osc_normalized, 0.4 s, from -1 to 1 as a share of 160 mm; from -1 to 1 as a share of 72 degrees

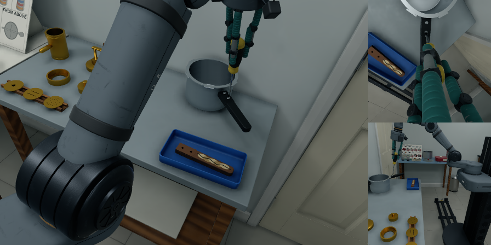R 679 -143 263, 19 -5 -98, 98 4 19, 31. Base. Camera 66 -242 592, 68 23 -69, 41 -91 10

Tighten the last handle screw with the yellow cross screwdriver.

[-0.002, 0.002, -0.034, -0.070, 0.017, 0.313, 1.00, 0.000, 0.000, 0.000]
